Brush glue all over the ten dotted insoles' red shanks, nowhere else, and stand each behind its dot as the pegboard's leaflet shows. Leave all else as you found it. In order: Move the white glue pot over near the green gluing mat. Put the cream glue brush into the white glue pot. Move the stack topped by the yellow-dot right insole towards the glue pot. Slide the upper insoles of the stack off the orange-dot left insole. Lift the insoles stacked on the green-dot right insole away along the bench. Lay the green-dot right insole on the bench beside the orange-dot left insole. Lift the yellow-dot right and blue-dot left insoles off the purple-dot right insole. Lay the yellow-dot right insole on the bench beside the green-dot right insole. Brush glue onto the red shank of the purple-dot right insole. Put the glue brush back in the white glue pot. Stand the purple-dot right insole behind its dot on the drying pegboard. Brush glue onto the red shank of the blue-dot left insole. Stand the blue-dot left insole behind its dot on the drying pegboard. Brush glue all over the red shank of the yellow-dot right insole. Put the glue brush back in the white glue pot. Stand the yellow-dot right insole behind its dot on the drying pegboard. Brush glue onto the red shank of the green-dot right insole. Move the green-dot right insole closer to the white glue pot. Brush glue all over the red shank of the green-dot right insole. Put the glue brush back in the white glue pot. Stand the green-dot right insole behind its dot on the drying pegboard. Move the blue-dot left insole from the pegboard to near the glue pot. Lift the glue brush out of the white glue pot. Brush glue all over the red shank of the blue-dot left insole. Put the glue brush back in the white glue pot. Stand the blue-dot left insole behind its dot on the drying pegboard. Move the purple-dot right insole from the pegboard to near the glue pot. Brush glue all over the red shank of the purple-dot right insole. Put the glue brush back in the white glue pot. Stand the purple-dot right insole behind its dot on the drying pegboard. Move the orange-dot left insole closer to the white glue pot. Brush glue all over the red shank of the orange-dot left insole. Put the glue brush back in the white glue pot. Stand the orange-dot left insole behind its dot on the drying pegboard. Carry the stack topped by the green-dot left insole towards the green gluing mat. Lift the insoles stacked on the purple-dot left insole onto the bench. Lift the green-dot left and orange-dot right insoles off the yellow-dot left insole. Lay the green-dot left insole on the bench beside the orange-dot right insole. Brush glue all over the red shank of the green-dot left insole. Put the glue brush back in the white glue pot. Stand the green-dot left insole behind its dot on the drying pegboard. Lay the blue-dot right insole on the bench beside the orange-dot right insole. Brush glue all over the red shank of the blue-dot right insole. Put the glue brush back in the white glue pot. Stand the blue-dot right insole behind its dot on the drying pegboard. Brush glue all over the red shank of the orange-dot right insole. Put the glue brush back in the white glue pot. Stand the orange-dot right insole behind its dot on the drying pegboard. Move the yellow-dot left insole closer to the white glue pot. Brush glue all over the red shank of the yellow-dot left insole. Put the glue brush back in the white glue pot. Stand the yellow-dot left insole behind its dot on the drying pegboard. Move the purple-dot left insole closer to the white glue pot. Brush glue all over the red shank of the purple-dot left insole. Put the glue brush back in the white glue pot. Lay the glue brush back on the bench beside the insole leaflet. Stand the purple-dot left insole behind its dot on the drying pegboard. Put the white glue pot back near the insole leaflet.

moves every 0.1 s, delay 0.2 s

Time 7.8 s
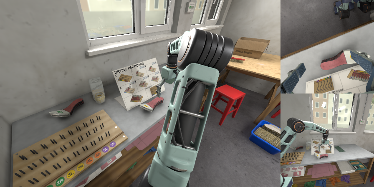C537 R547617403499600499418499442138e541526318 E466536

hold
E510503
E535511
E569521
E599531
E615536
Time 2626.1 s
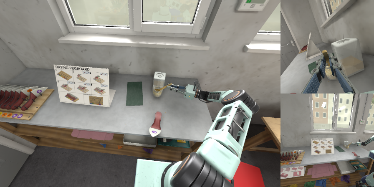C549 R560663405407503537537505593013e606599319 E506549

hold
hold
R498496501499499497500
R495491503498498493500
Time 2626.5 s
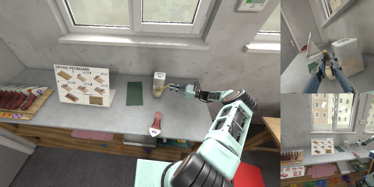C549 R560663405407503537537505593013e606599319 E506549

R492487503498498490500
R492486503498497489500
R492485504498497488500
R491485504498497488500
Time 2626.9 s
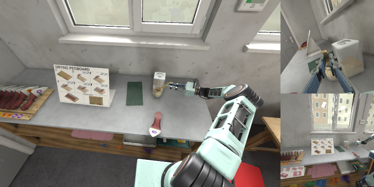C549 R558659406407512535536504593013e604590320 E506549

R493484503498497490500
R494481503498498491500
R496477502498499491500
R497476500497499492500
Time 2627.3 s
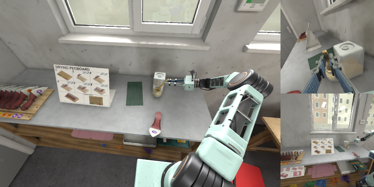C549 R555653407409529531532501595013e600575322 E506549

R498480500498500494500
R498486501499500496500
R499492501
R499496501
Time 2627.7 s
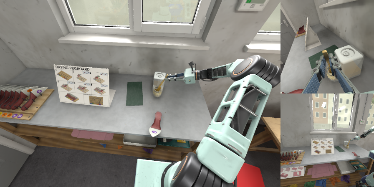C549 R553643408413541529532500595013e595561320 E506549

R499498501499500500500
R499497500
R499497500500500499500
hold
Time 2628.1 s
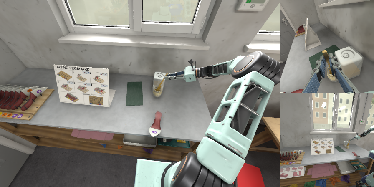C549 R553641408414542528531500595013e593559320 E506549

R499498500
R499498500
R499498500500500499500
R499498501
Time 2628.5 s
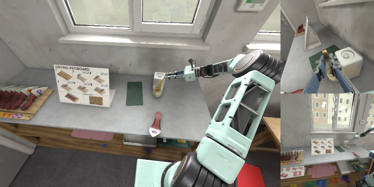C549 R552640408414543528531500595013e593558320 E506549

R499498501
R500498500499500499500
R500498500
R499498500
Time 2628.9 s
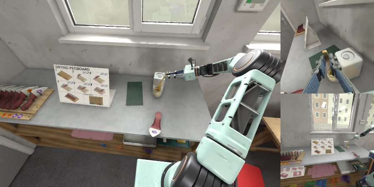C549 R552639409415544528531500595013e592557320 E506549

R499498500
R499497500
R500497500500500499500
R500498501
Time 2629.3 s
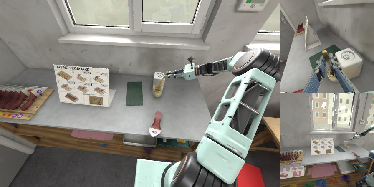C549 R552638408415545528531500595013e591555320 E506549

R499498501
R499498500
R499498500500500499500
R499498500
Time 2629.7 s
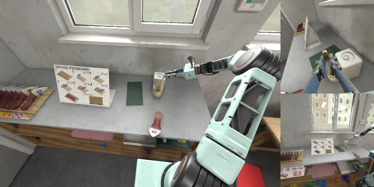C549 R551637409416546528531500595013e591554320 E506549

R499498500
R500498501
R500498501499500499500
R499498500
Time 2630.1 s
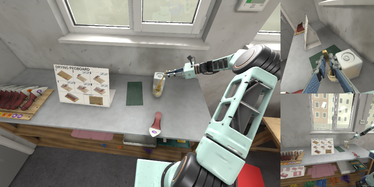C549 R551636409416547528531500595013e590553319 E506549

R498497500
hold
R499498501
R499498501500500499500
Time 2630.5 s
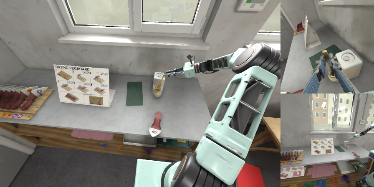C549 R551635409417548527531500595013e589552319 E506549

R499497500
R499497500
R500495500
R497491499500500498500
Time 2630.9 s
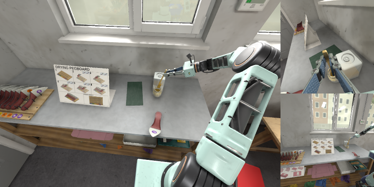C549 R550634409417549527531500595013e589551319 E506549

R486487493502500489500
R473485486505500479500
R463491480506500472500
R460500477505499468500
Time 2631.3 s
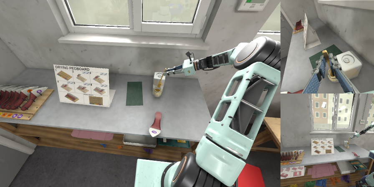C549 R547631408420554528531497595013e585545316 E506549

R460509477504497467500
R462513478503497468500
R465515480502497471500e446481485
R469516483500497474500e451490491
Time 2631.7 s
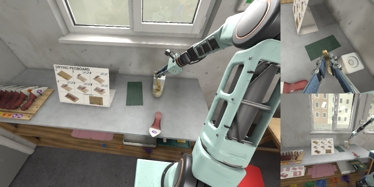C549 R531630398451581533523475594013e562521304 E506549

R471518484499497476500e450498497
R470522485498496476500e446503501
R470525483498496476500e443510504
R468530483497497474500e439518508
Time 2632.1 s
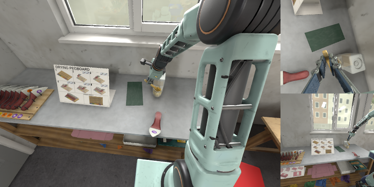C549 R519637390481592534508467594013e539516299 E506549

R465537481495497471500e429530511
R464543481494496470500e420544510
R464546480493496471500
R466548480493497472500
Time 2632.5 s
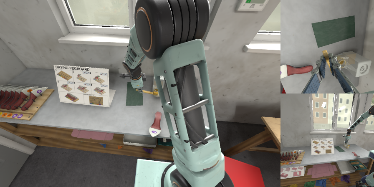C549 R505648382514594530489471595013e513524302 E506549

R469549482492497475500
R475544485493498481500
R484532489495499488500
R492518494497499494500
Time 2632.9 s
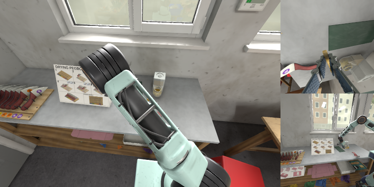C549 R489671372555581521474492596013e483551305 E506549

R497507498
hold
hold
hold
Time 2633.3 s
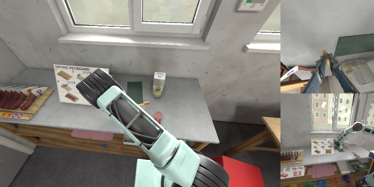C549 R484680369565574518472500596013e475566306 E506549

hold
R500505500
R500510500
R500515500
